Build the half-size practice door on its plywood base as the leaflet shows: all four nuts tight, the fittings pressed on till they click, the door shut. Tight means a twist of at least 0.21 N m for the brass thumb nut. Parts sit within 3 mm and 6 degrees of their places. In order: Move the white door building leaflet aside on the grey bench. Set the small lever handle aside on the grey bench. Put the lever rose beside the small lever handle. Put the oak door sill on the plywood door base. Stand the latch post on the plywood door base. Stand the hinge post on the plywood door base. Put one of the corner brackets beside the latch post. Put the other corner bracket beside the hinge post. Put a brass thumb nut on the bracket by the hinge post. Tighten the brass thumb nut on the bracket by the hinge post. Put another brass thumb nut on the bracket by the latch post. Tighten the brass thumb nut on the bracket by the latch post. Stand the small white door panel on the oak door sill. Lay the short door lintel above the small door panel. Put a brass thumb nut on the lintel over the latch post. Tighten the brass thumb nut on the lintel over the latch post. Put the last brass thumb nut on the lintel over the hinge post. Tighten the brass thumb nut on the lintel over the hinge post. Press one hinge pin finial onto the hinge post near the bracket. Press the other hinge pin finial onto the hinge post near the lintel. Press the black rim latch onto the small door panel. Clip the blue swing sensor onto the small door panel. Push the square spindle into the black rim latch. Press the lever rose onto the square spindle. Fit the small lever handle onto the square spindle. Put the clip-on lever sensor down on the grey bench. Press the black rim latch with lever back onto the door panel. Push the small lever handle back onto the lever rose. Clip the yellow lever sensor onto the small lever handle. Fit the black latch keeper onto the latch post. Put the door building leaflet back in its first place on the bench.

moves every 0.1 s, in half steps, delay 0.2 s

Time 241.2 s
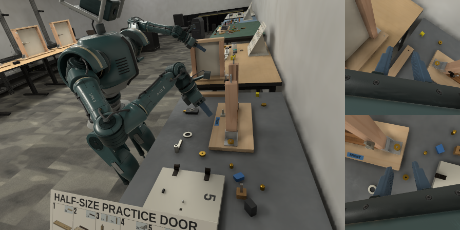C529 R523600433550586509515501401038e445575377 L542576603576564511514500401038e432524622

R495554474475464521500
R494562469472458523506
R492564465470454526500
R489560461472454527500
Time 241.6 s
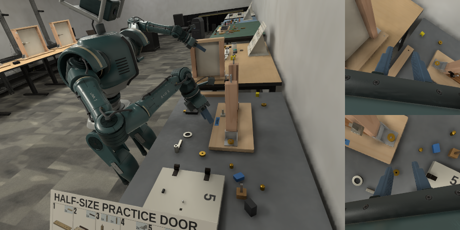C529 R522609429539592505535490407038e445574377 L542576603576564511514500401038e432524622

R489556459476456527500
R488552455480456526500
R486548454482456526500
R485544450482456526500
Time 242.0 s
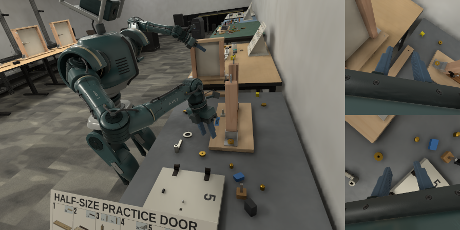C529 R520622421520598496566484427044e448573379 L542576603576564511514500401038e432524622

R484540446485456527500
R484536444487458527500
R486530454490466522500
R488522468493476518500
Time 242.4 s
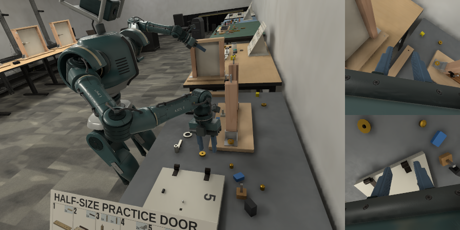C529 R517631409503599488588492454044e450572379 L542576603576564511514500401038e432524622

R495510483497486509500
R499502492
R500498498500500500500
hold
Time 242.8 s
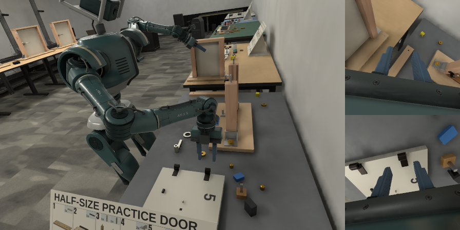C529 R515635403495599484595500469044e451572380 L542576603576564511514500401038e432524622

R500502500
R500512500
R500526500498502500500
R500538500
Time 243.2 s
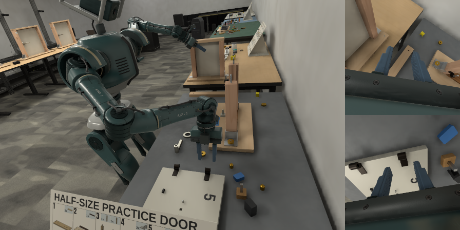C529 R515636403495599484595500469044e451572380 L542576603576564511514500401038e432524622

R500544498
R500544498
R500542498
R500534498
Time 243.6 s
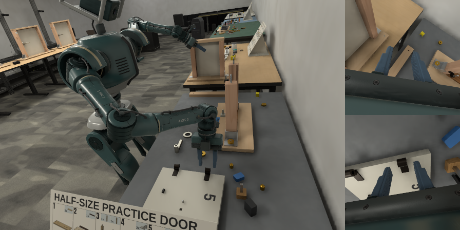C529 R515644403494598483595500468044e451575382 L542576603576564511514500401038e432524622

R500526498
R500514500
hold
R500500500
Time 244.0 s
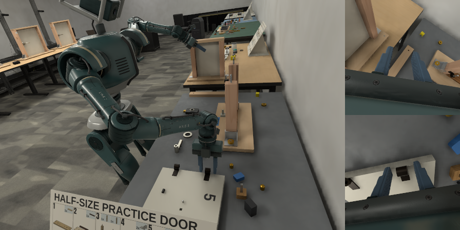C529 R515651403494598483595500468044e451578384 L542576603576564511514500401038e432524622

R500500500500500500460
R500500498500500500460
R500498500500500500460
R500498500500500500466
R500500500
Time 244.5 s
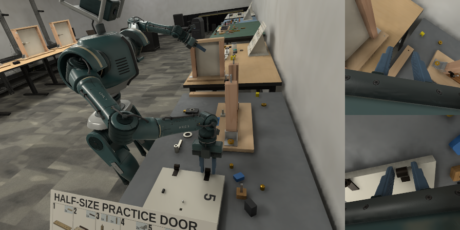C529 R515651402494598483595500468030e451578384 L542576603576564511514500401038e432524622

hold
hold
hold
R500484498502500500500
R499464494506500499500e493478481
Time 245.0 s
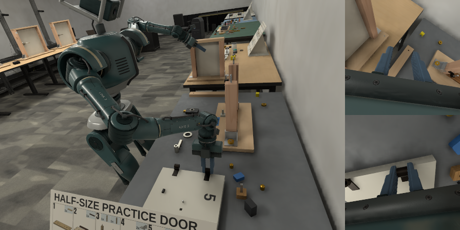C529 R515651403494598483595500468020e451578384 L542576603576564511514500401038e432524622

R496436487508500499500
R492420479508500501500
R491410471510500498500
R487408464510500498500
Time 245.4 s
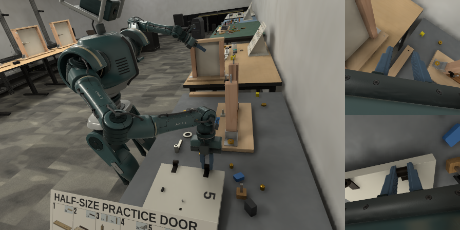C529 R514642401497599488595499468019e449574380 L542576603576564511514500401038e432524622

R486412454512500498500
R483418448512500498500
R479426441516500497500
R476430437522500496500
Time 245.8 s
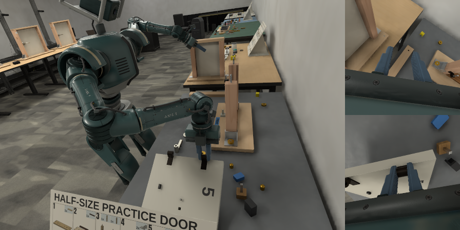C529 R512623392500600498595499468020e441566372 L542576603576564511514500401038e432524622

R478436433531500492500
R478438433537502489500
R478432435537502489500
R479420441533500490500
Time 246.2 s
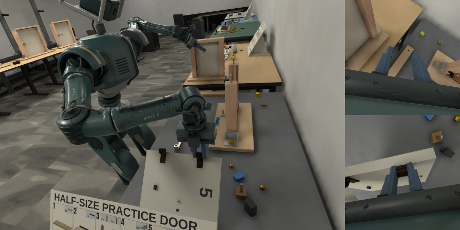C529 R507609378507598519595500468020e430560365 L542576603576564511514500401038e432524622

R483418450527500491500
R487424460519500494500
R491442471514500498500e504478497
R495460483510500498500
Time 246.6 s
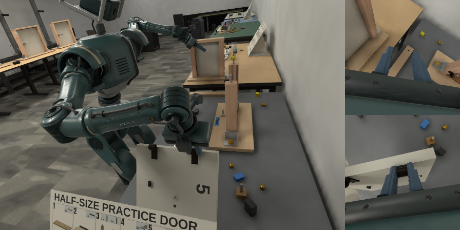C529 R503593366515590542595499468020e423557363 L542576603576564511514500401038e432524622

R496480491
hold
R498498500
R498496500501502504500
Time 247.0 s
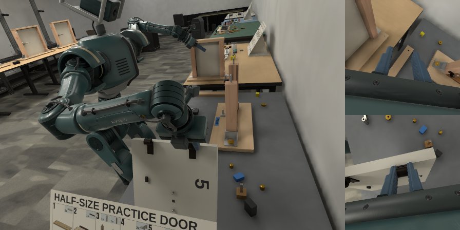C529 R502586363517587547595499468020e423553362 L542576603576564511514500401038e432524622

R498496500
hold
hold
hold
R493494518504492499500 L503506483490498502500
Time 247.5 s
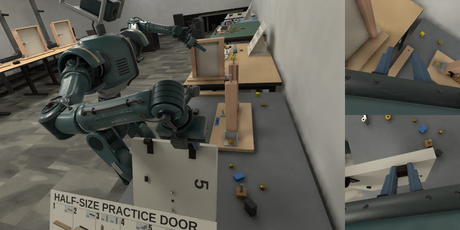C529 R502586363516587547594500467020e423553362 L542576603576564511514500401038e432524622

R484488537506482497500 L509512462479496506500
R476482559507474493500 L515520438466492512500
R469476577510466488500 L518526420456490516500
R465474590512460486500 L519528403449486521500
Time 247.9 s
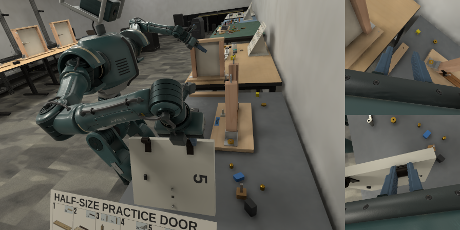C529 R500585368515585550597498476020e422554362 L543578597573568506517490402038e434526622

R464472594514458485500 L520526395445484524505
R464472596513460483500 L515522392446484528500
R466474595515460481500 L509514391451486531515
R469474597515458479500e486496499 L503506394459490532500
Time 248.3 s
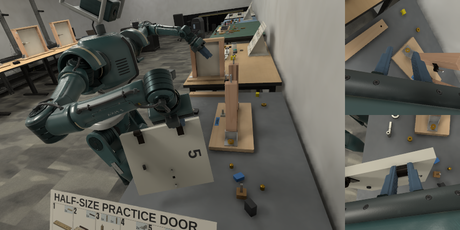C529 R493580388509579560599486503020e415554361 L548584576562577485531458415042e448533624

R477476600516458477500e498502500 L498500397469496530511
R486478602518460474500 L492494398475500531500
R494480603519460472500 L487488397477500531500
R504482603519462472500 L482482398477500533500
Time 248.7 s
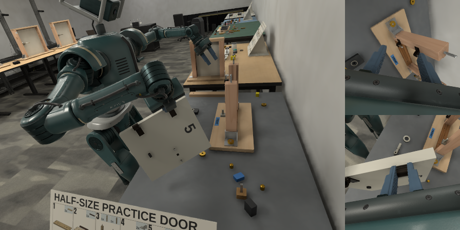C529 R487575409503571570589467530020e412554361 L548585553545583466548446431062e464543621

R512486601519462472500 L476480401479500532500
R522488600521464470500 L470474404484500533500e566520458
R530492596521468468500e563538525 L465472407488502533500
R535496595521470468500e569536532 L459466408494504534500
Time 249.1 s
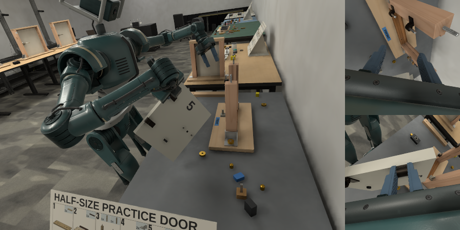C529 R488573431495561579568444547020e421561363 L544581531524585453561449440062e480551613

R541498592521472470500e575538541 L451464411502506534500
R542498584521474472500e571538546 L446460416506506533500
R540498574519478472500e561534546 L441460419506506531500
R531496557516484479500e545524537 L442460427505506530500
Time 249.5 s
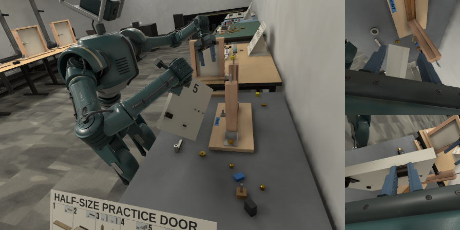C529 R496572451490550586541423549020e436569370 L535574512501587451571464439062e495553600

R519496539512490486500 L450464436505506528500
R511498518506496491500 L463472452504504520500
L476482468502502514500
L487490484
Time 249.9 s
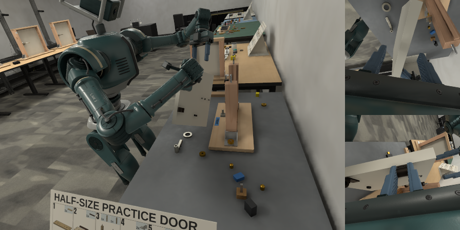C529 R502572462486543589525414545020e447574378 L523566496481587455574482435062e507551585

hold
R500496500504500497500
hold
R500498500504500497500
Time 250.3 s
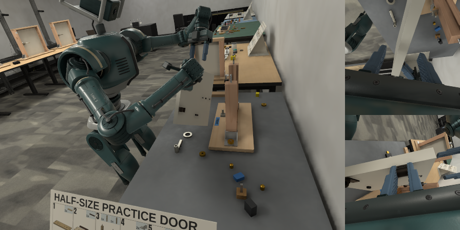C529 R502572462487543589524414545020e447575379 L521564493477586455574486435062e509550580

hold
hold
hold
L501514496500502498500
L502528489500504498500
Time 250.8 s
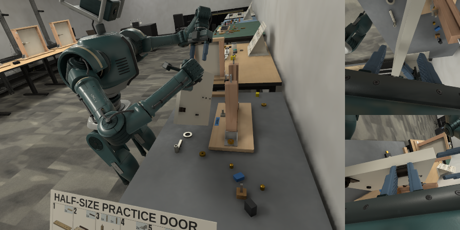C529 R502572462487543589524414545020e447575379 L521564493477586455574486435062e509550580

L499540484500506498500
L496546480500506498500
L492548477
R498496500504500497500 L489546475
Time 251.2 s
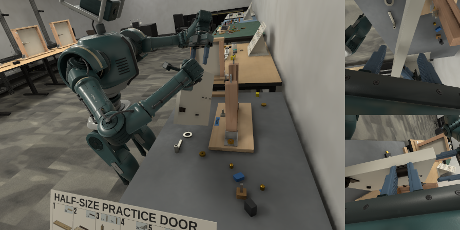C529 R502572462487543589524414545020e447575379 L521569491477587456572485433062e509553579

L488546476
L488544478
L489536482
L491526485
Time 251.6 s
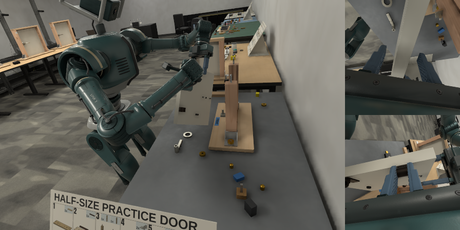C529 R502572462487542590523413544020e447575379 L519580486476587456571485431062e510557577

L495514493
hold
hold
L500500502500500500460
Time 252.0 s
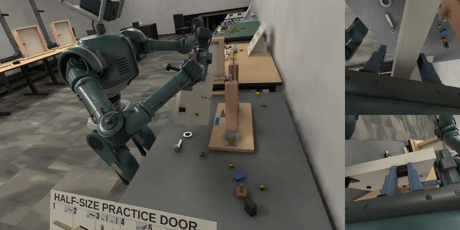C529 R502572462487542590523413544020e447575379 L518586483476587456571485431062e510560576

L500500500500500500460
L500500500500500500460
L500500500500500500460
L500500500500500500460
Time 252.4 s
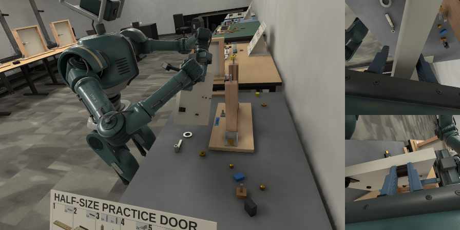C529 R502572462487542590523413544020e447575379 L518586483476587456571485431048e510560576

L500500500500500500465
hold
hold
hold
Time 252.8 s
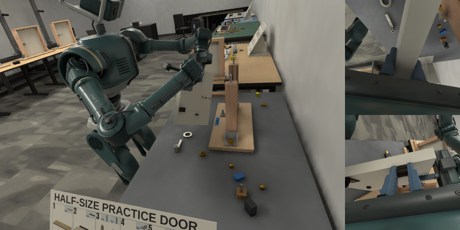C529 R502572462487542590523413544020e447575379 L518586483476587456571485431024e510560576

hold
R500498500500500500518
hold
R500500500
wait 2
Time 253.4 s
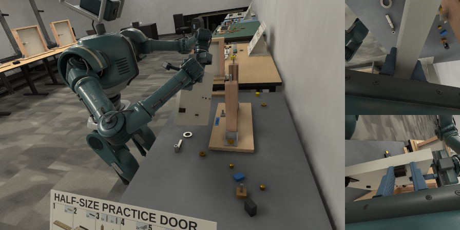C529 R502572462487543590523414545035e447575379 L518587483477587457571485431024e510561576

hold
R501498492
R502490477
R505482462
R507476450
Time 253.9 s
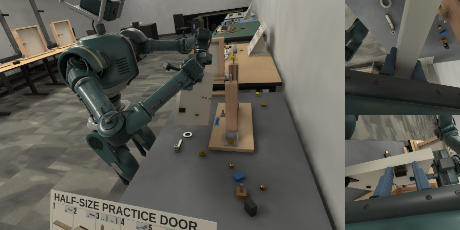C529 R502572462487542590523413544038e447575379 L518586483477587457571485431024e510560576

R507476450
R507480458
R504488475
R500494490
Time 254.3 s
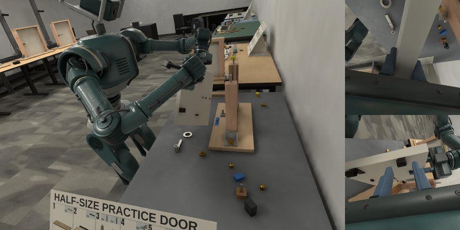C529 R503567452487542590523413544038e445572376 L518586483477587457571485431024e510560576

hold
hold
hold
R504498487492514510500 L491492506498516490500
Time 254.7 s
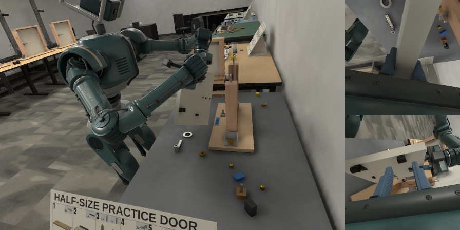C529 R504566449487542590523413544038e445571376 L518586483477587457571485431024e510560576

R507494472484530521500e479470475 L484486511496534480500
R509490462481542528500e468462467 L478482514495546474500
R511490457481548530500e466460470 L476482514495552472500
R512492453483552531500 L478482514495554472500
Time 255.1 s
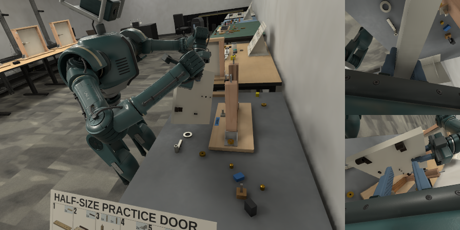C529 R505565445495548587539420546038e443568373 L516585485479589460557478421024e510560576

R512492451485554531500 L482484513495556474500
R512494451487554529500 L488486512495556474500
R512494453489556528500 L492488510496556476500
R512496453492558526500 L496490509498558476500
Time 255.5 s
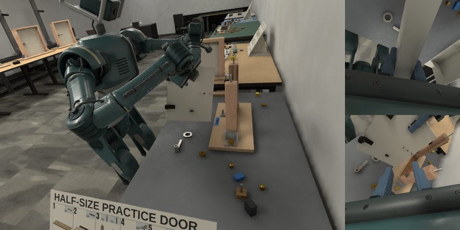C529 R508563435516560579571438533038e435561367 L511582488482592466514469406024e510558576

R510498452496560523500 L499492506498558476500
R510500452498560521500 L505494505498558478500
R512500451500560520500e465474488 L509496504498558480500
R512502451503562518500 L514496501501558482500
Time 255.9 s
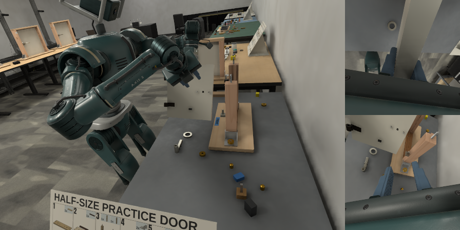C529 R510562424536568565589454499038e427555363 L511581490486595473467470410024e511556574

R510504452507562515500 L518498501501558482500e507488482
R510506452508562511500 L522500500501558482500e506488487
R510506452510562508500 L526502499501560484500e505492485
R510506452511562506500 L530504497503560483500e507494481
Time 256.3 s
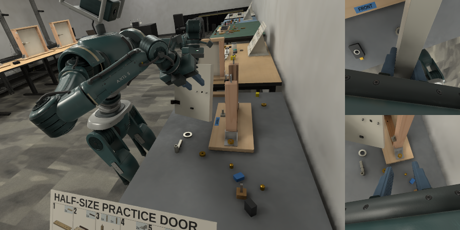C529 R512563414553571546584466457038e419551361 L514581490489597480428478434024e513555571

R509508450513562504500 L534506496503560485500e506496479
R507512450516562501500 L534506496504560487500e506482487
R507512450518562499500 L534504496504562487500e506468489
R507514450519562494500 L534504496504562487500e507474481
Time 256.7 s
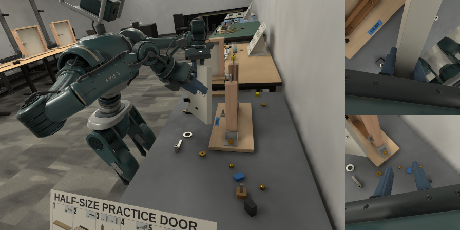C529 R515565403567570525556474421038e413549360 L521582490492599487405489472024e514554567

R507516450519562493500 L536504496506560489500
R507516450520560488500 L538504495506560491500
R506516452521556484500 L538504499506560491500
R503514459520548484500 L539504501505554493500
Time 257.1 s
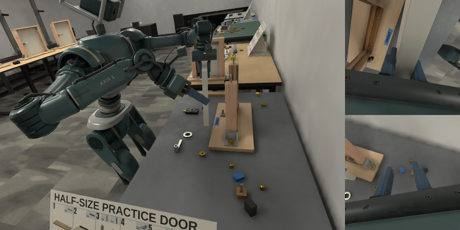C529 R516568392576565502514486402038e409549360 L529584489497600494402498518024e515549563

R503510469516538487500 L543504504505544495500
R503504481509522492500 L552504509504526497500
R501502494 L559504512
L549502513
